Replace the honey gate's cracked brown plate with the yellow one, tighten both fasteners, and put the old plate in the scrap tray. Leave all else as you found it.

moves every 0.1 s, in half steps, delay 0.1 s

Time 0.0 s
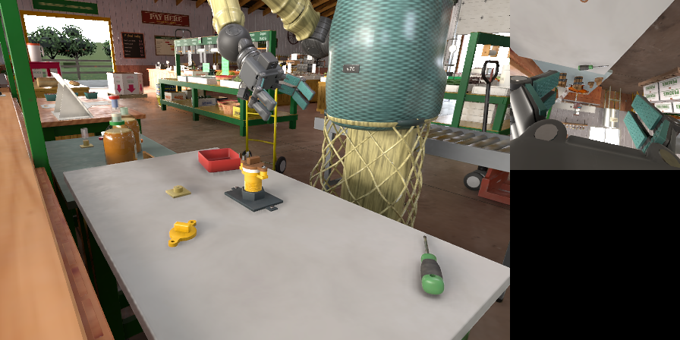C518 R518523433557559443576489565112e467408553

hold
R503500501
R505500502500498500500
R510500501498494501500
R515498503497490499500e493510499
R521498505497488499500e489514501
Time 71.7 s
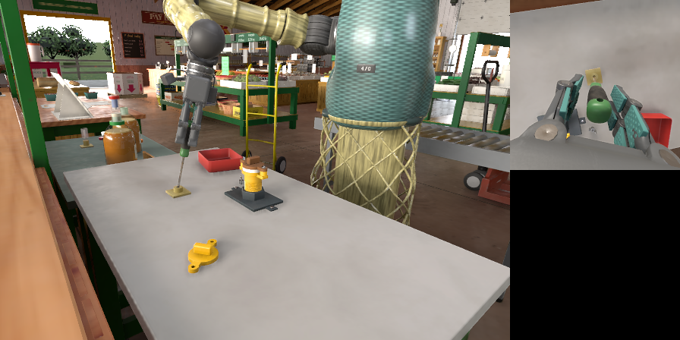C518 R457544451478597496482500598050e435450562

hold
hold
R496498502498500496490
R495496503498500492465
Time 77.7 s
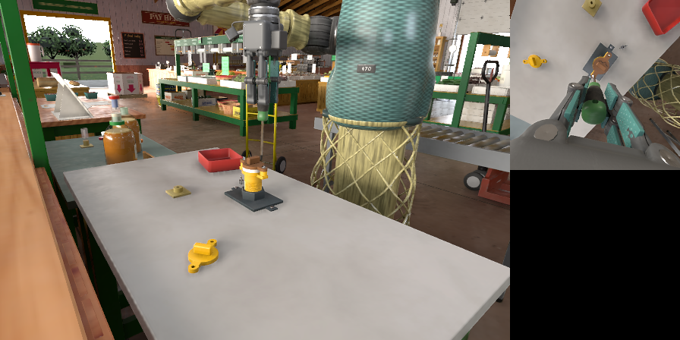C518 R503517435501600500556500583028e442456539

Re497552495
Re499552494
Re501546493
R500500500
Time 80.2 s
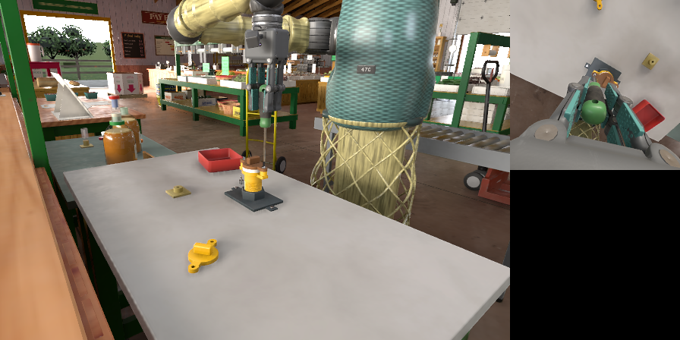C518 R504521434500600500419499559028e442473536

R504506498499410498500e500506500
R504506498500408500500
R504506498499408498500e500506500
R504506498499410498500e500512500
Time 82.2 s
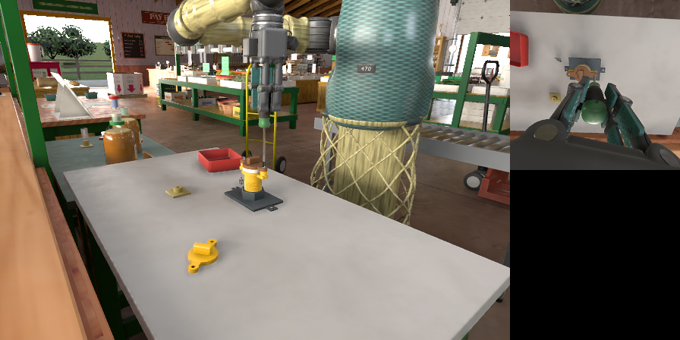C518 R505521434500600500547500411028e442474536

R501506502502396499500e500508500
R501506502502398499500e500504500
R501506502500398500500e500504500
R501506502500398500500e500504500
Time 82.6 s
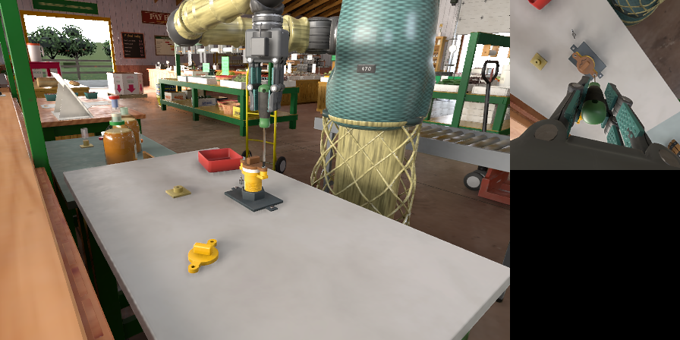C518 R505521434500600499595500468028e442474536

R499506503502412499500
R500506500502452499500e501502497
hold
hold
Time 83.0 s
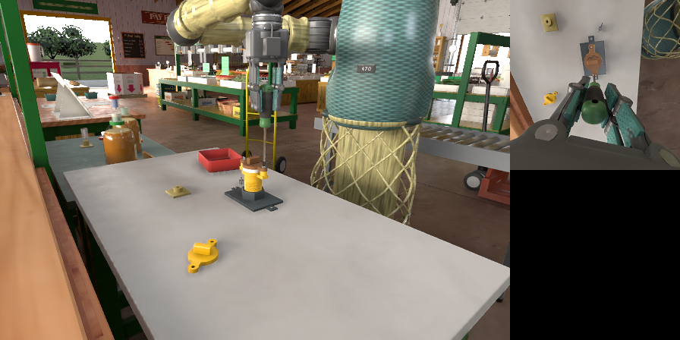C518 R505521434500600499597500525028e442474537

hold
R500496500
R502488499500506500500
R502488499500542500500e503496494
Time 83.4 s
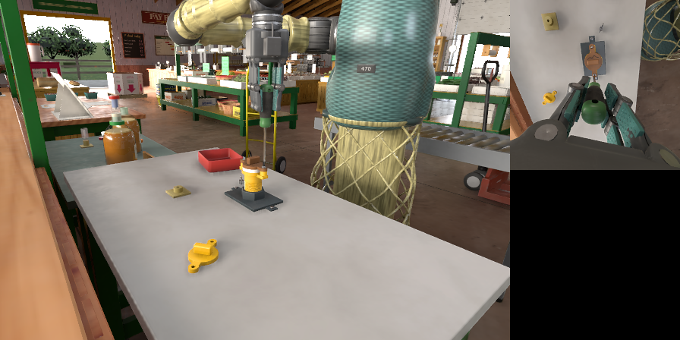C518 R504520434500600500597500525028e442474536

R502494499500580500500e503500494
R502498499502598499500e503498496
R501498497500600500500e501500497
R502498499500600500500
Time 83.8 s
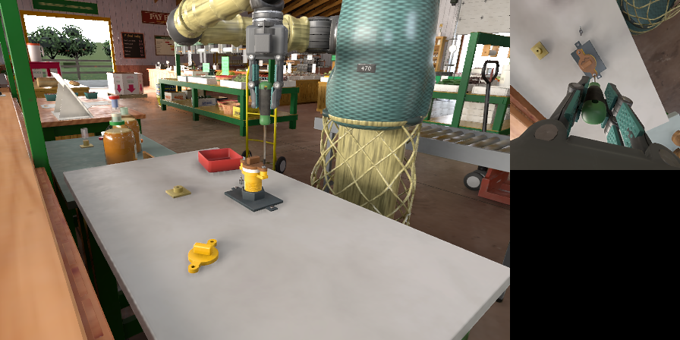C518 R505519434500600500595500468028e442474536

R500498500500602500500e500498500
R500500500500602500500
R500500500500600500500e500500500
R500498500500600500500
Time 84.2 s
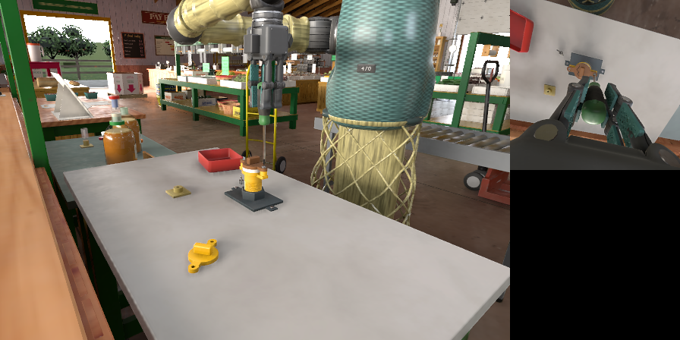C518 R504519433500600500547500412028e442473536

R500500500502602499500e500498500
R500498500500602500500e500500500
R500500500500600500500e500502500
R500498500500602500500
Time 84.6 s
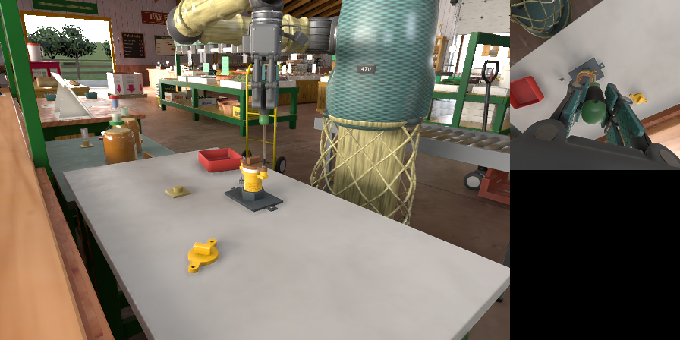C518 R504519433500600500474500404028e442473536

R501498502500602500500e500498500
R501498502500602500500
R500500500502602499500e500500500
R500500500502600499500e500500500
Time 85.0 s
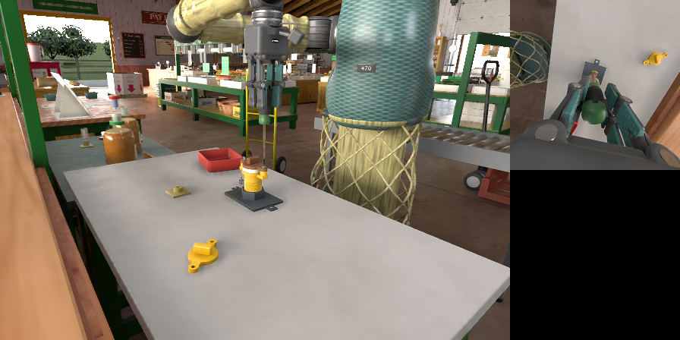C518 R504519434500600500414500449028e442472536

R501500502500600500500e500502500
R501496502500602500500
R501498502500602500500e499492503
R503500501500602500500e500502500
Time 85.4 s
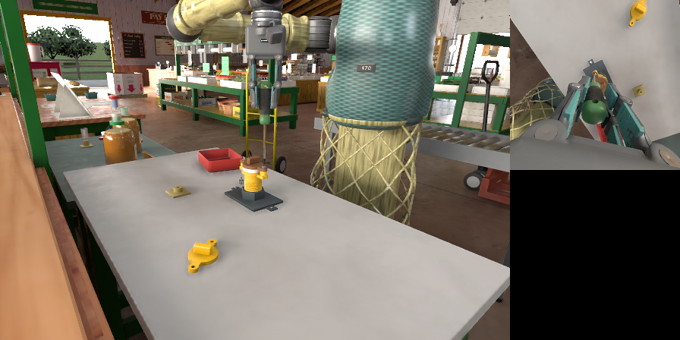C518 R504519434500600500402500521028e442471536

R503500501500602500500
R500498500500600500500e500496500
R501500502500602500500
R503500501500602500500e500500500
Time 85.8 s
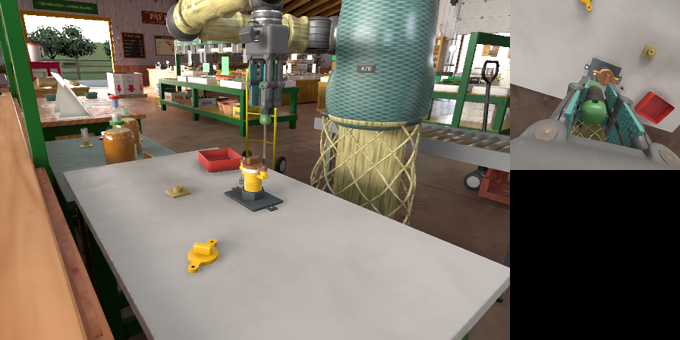C518 R504519434500600500444500583028e442470537

R502498499500602500500
R502506499500574500500e500500500
R503514501500534500500
R503514501500502500500
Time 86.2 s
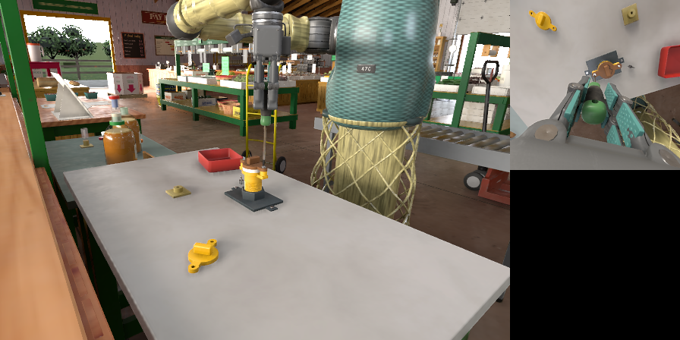C518 R504520434500600500502500600028e442470537

R500508500500482500500
R500506500500454500500e497510504
R500506500500422500500
R499506498500402500500e500506500
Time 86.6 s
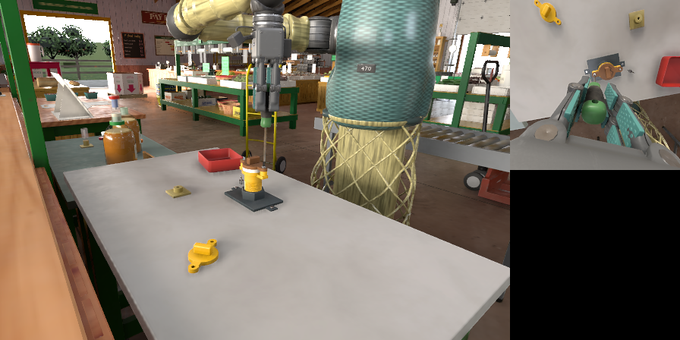C518 R505521434499600500479500598028e442471537

R499506498500394500500e500510500
R499506498500392500500e500510500
R499506498500394500500e497508504
R500506500500394500500e500506500
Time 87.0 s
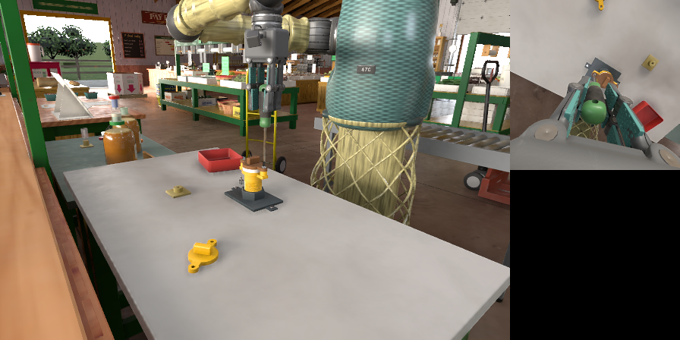C518 R504521434500600500417500556028e442471537

R502506499500394500500e500504500
R502506499500394500500e500506500
R501506497500394500500e501506497
R502506499500392500500e501506497
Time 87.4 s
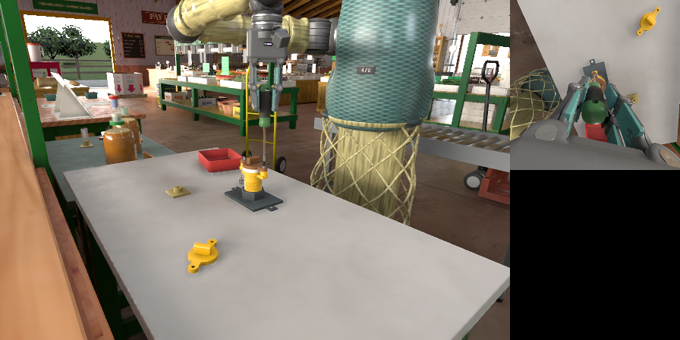C518 R504521434500600500402500482028e442472536

R502506499500394500500e500506500
R502506499500394500500
R502506499500394500500e500504500
R502506499500394500500e500508500
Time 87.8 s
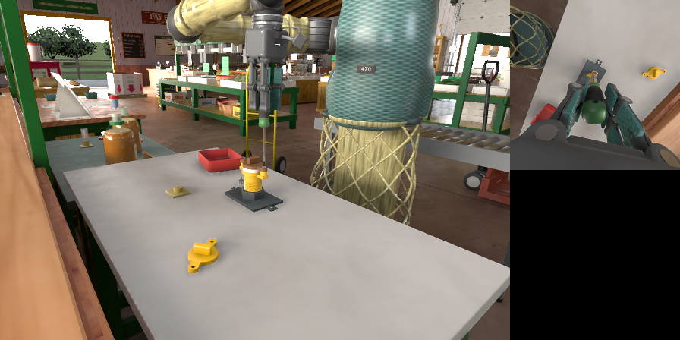C518 R504521433500600500443500418028e442472536

R502506499500394500500e500508500
R502506499500394500500e500506500
R502506499500394500500e500504500
R502506499500392500500e500504500
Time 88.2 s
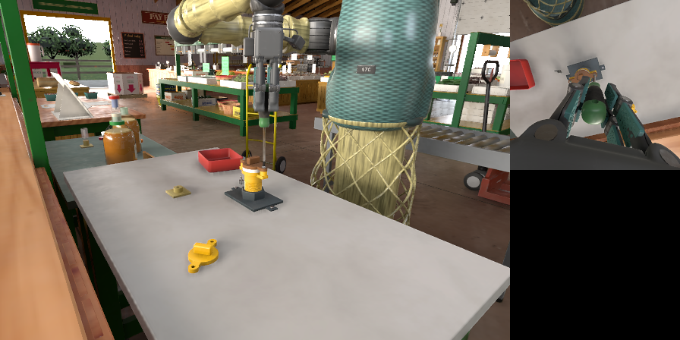C518 R504521433500600500517500401028e442473536

R500506500500394500500e497508504
R501506502500394500500e500510500
R501506502500394500500
R503506501500394500500e500502500
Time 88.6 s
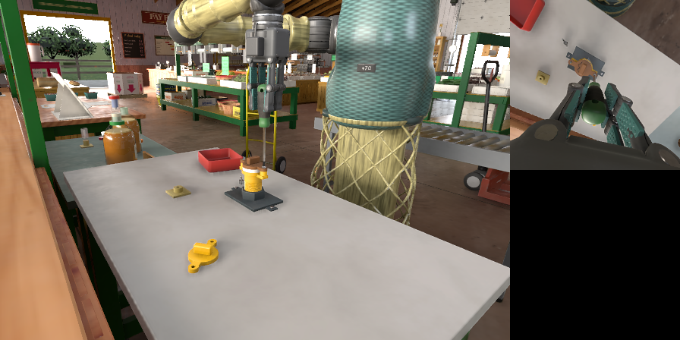C518 R505521434500600500582500442028e442474536

R502506499500394500500e500506500
R500506500500394500500e500508500
R501506502500414500500
R501506502500454500500
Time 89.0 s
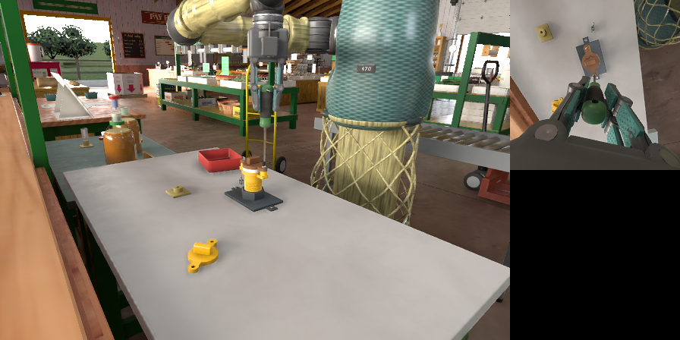C518 R505521434500600500599500515028e442474536

hold
hold
R500498500
R500490500500506500500e500500500
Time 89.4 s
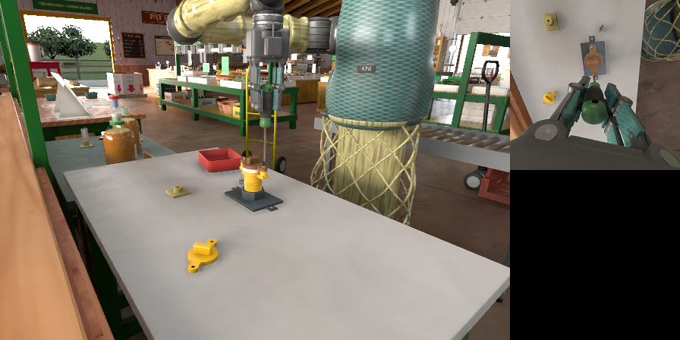C518 R505521434500600500597500526028e442473536

R502488499500542500500e500500500
R502492499500580500500e500498500
R502496499500596500500e500496500
R502500499500600500500e500494500
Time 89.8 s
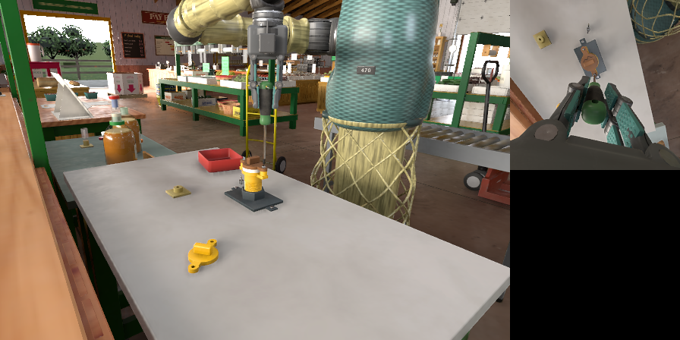C518 R505519434500600500599500486028e442473536

R500500500500602500500e500496500
R499498498500602500500e500498500
R500498500500602500500e500498500
R500500500502600499500e500498500
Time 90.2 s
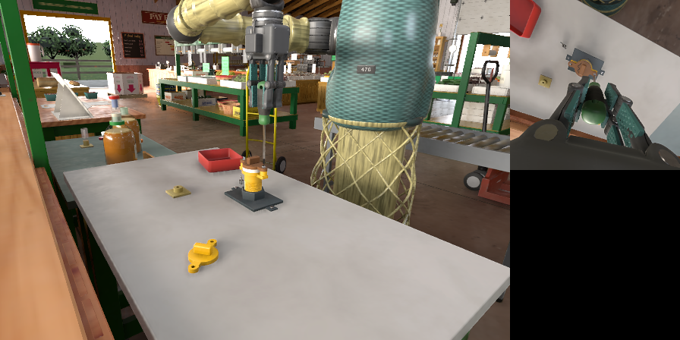C518 R504519433500600500563500422028e442472536

R500498500500600500500e500496500
R500500500500602500500e500498500
R500500500500602500500e500498500
R500500500500602500500e500498500
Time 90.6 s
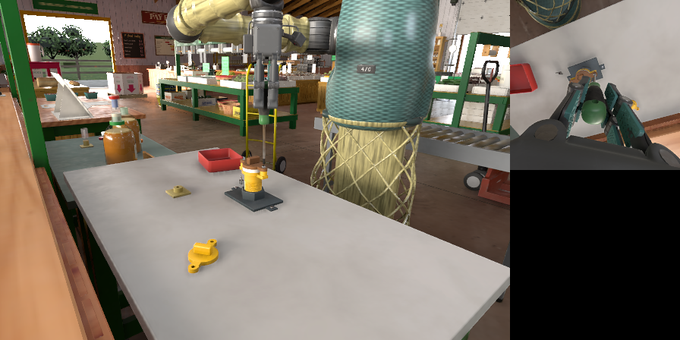C518 R504519433500600500492500400028e442472536

R500498500500600500500e500500500
R500498500500600500500
R501500502500602500500e500498500
R501498502500602500500
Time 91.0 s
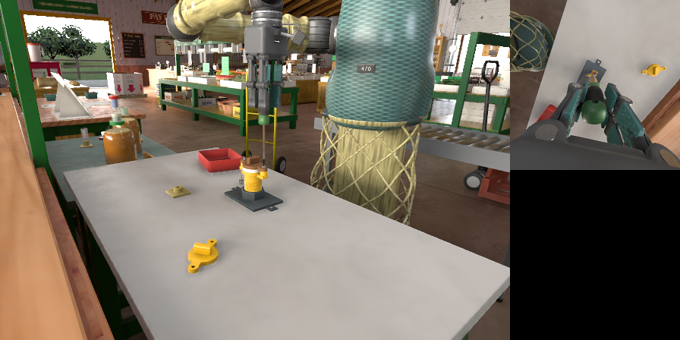C518 R504519433500600500425500433028e442471536

R501500502500600500500e499496503
R500498500500600500500e500500500
R503500501502602499500
R502496499499602498500e500496500
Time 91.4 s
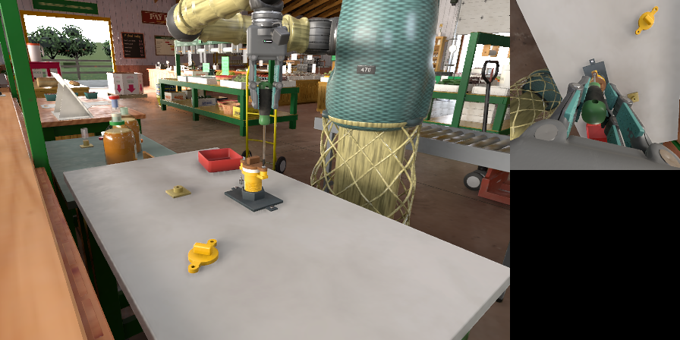C518 R504519434500600500400500503028e442471536

R503500501500602500500
R501500502500602500500e500498500
R501500502500600500500
R503498501500600500500e500498500
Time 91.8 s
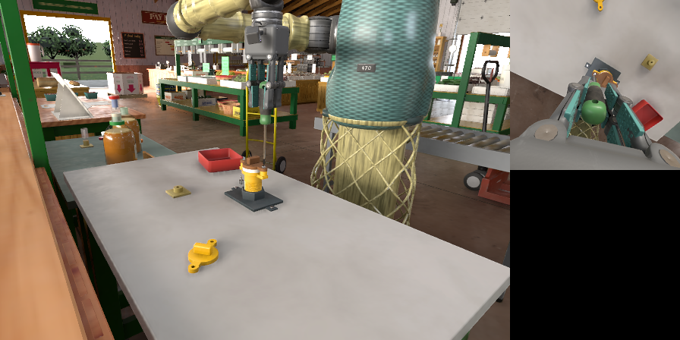C518 R504519434500600500429500571028e442469537

R503498501500602500500
R502498499500600500500e500502500
R502504499500574500500
R501516502500534500500
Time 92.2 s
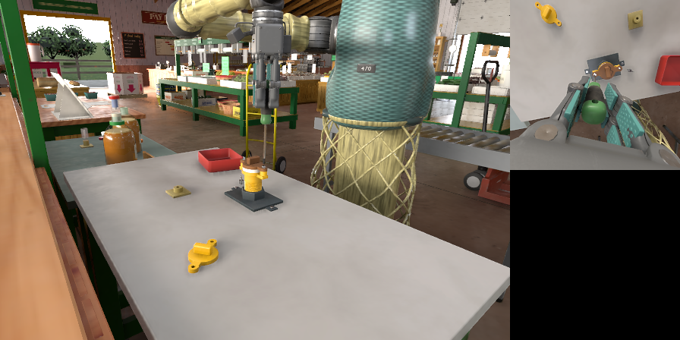C518 R504519434500600500495500600028e442469537

R500514500500502500500
R500510500500482500500
R500510500500454500500e500506500
R500510500500422500500e497512504
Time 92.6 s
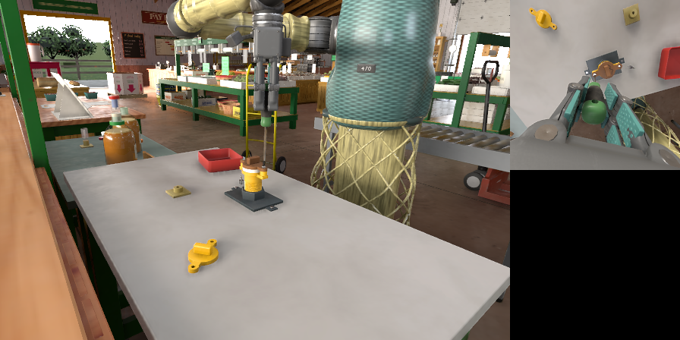C518 R504520434500600500493500600028e442469537

R500508500500400500500e500508500
R499508498500394500500e500506500
R499508498500394500500e500508500
R499508498500394500500e501508497
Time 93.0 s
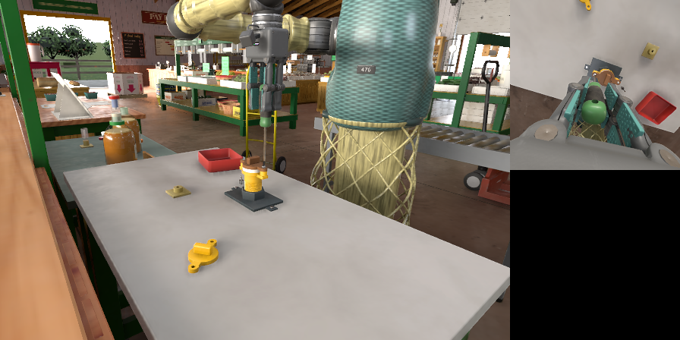C518 R504521434500600500429500571028e442470537

R500508500500394500500e501508497
R500508500500394500500e500506500
R502508499500394500500e500506500
R501508497500394500500e500506500
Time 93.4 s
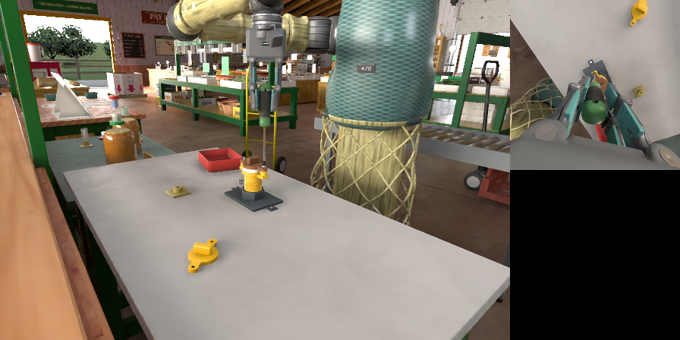C518 R504521434500600500400500501028e442470537

R501508497500394500500e501508497
R502508499500394500500e500508500
R502508499500394500500e500504500
R502508499500394500500e500508500
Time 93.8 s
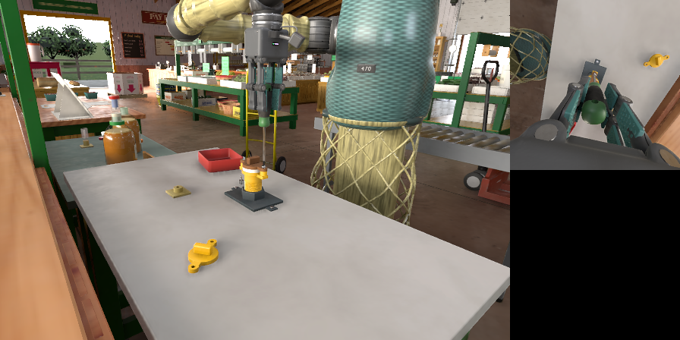C518 R504521434500600500428500431028e442471536

R502508499500392500500e501508497
R502508499500392500500e500508500
R502508499500394500500e500504500
R502508499500394500500e500506500
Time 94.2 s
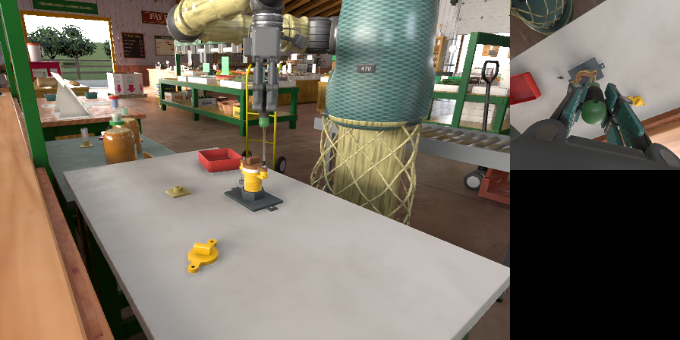C518 R504521433499600500498500400028e442472536

R502508499502394499500e497506504
R503508501500394500500e500506500
R503508501500394500500e497508504
R500508500500394500500e500506500
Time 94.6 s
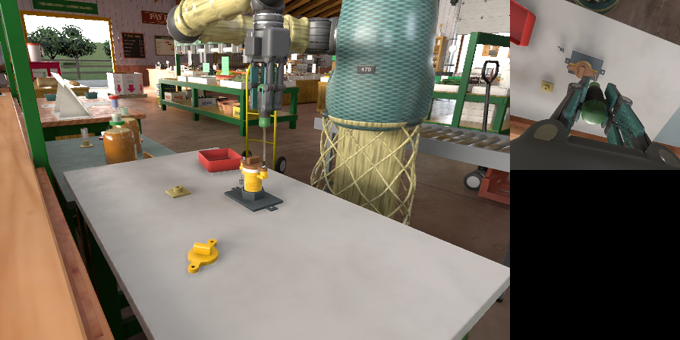C518 R505521434499600500569500427028e442472536

R500508500502394499500e500506500
R500508500500394500500e500510500
R501508502500392500500e500510500
R501508502500412500500e500506500
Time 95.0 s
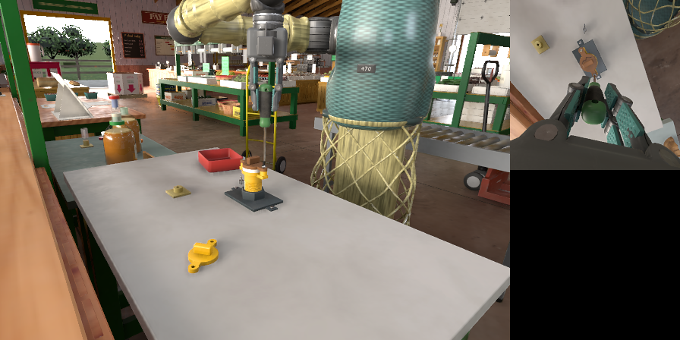C518 R505520434500600500600500497028e442473536

R500508500500454500500
hold
hold
hold
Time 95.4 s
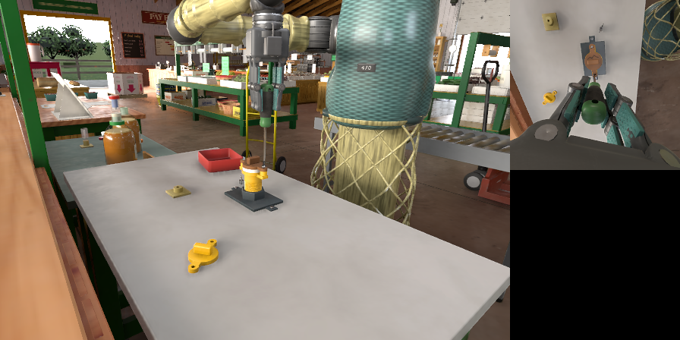C518 R505520434500600500597500526028e442473536

R500498500
R500490500500506500500
R502488499500542500500e500496500
R503494501500580500500e500498500
R502498499500598500500
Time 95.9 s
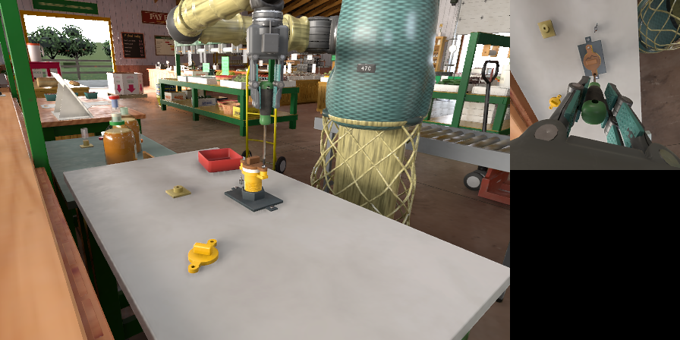C518 R505519434500600500600500505028e442472536

R501498497500600500500e500494500
R502500499500600500500e500500500
R500500500500600500500e500500500
R500498500500602500500e500498500
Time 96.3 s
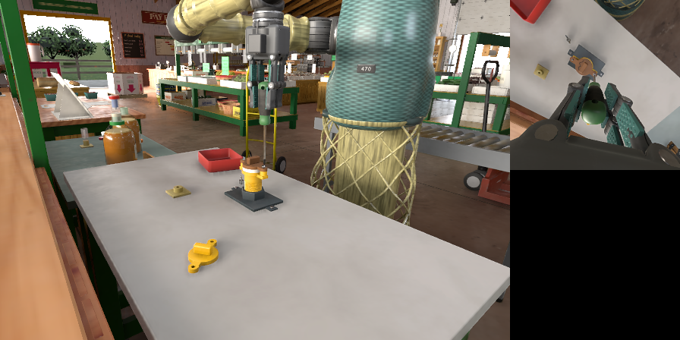C518 R505519433500600500576500435028e442472536

R500498500500602500500
R500498500500600500500e500498500
R500498500500602500500
R500502500502602499500e500498500
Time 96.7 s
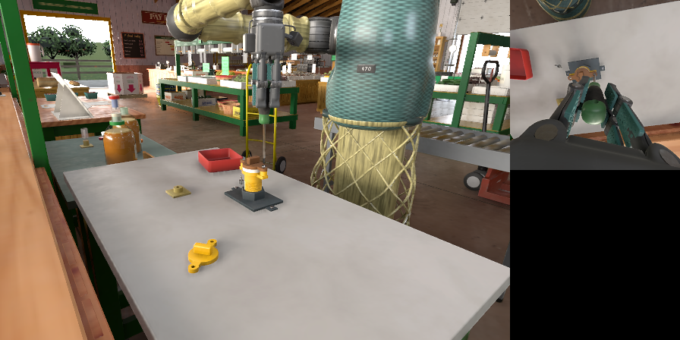C518 R504519433500600500511500401028e442471536

R500498500500600500500e500498500
R500500500500600500500e500500500
R500498500500600500500e500498500
R501500502500602500500
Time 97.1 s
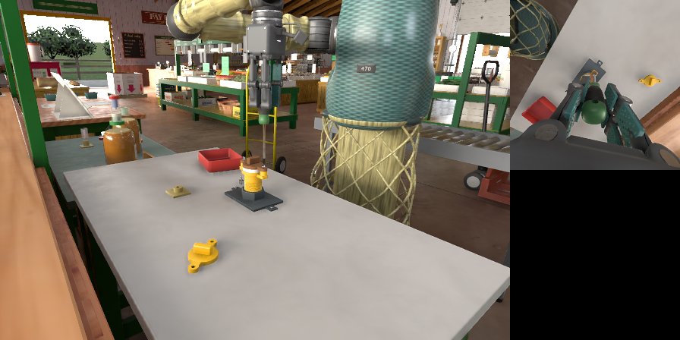C518 R504519433500600500440500420028e442470536

R501500502500602500500e499494503
R501498502500602500500e500500500
R500498500500602500500
R502498499500600500500e500496500
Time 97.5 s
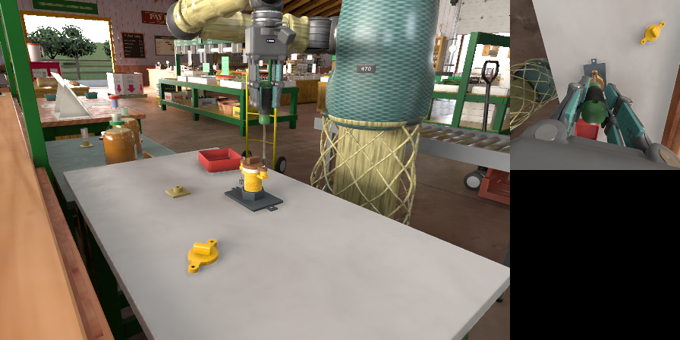C518 R504519434500600500401500484028e442469536

R503500501500600500500
R501498502500602500500e499496503
R501496502499600498500e499498503
R503500501501600497500e500502500
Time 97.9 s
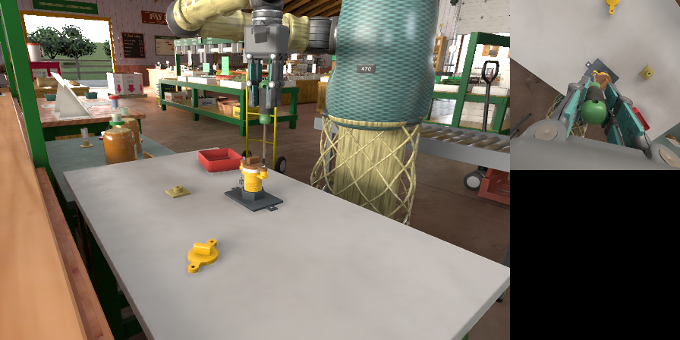C518 R504519434500600500417500556028e442468537

R503500501502602499500e500496500
R503502501500602500500e500498500
R503500501500602500500
R500504500500576500500e500500500
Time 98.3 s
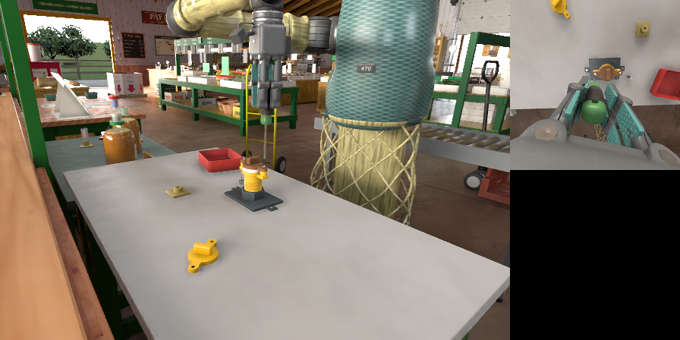C518 R504519434500600500479500598028e442468537

R500514500500534500500
R502516499500500500500
R502510499500482500500
R500510500500454500500e500506500
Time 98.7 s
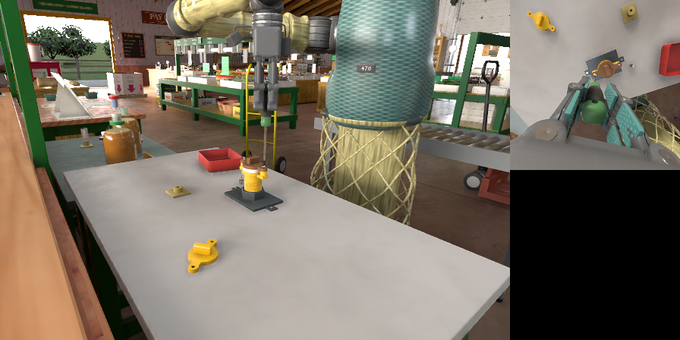C518 R504520434500600500500500600028e442468537

R500510500500422500500e497510504
R500508500500402500500e497510504
R499508498500394500500e500506500
R499508498500392500500e500506500
